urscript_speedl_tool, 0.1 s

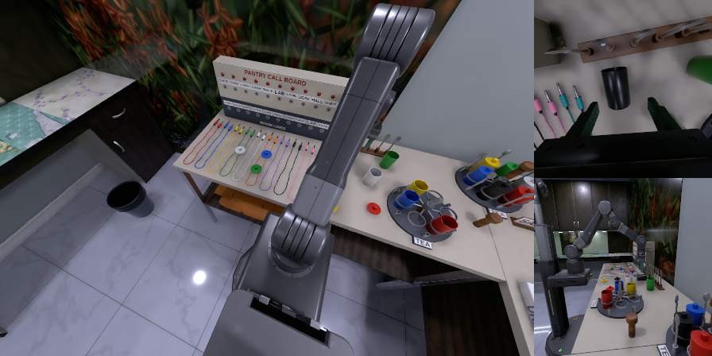R 416 598 601, 0 100 0, 90 0 -43, 76. Base. Camera 699, 0 82 57, 100 0 0

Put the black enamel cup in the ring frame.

speedl(in_tool([0.021, -0.034, 0.008, -0.01, 0.03, -0.06]), a=5)
rq_move(78)
set_base([0.000, 0.000, 0.00])
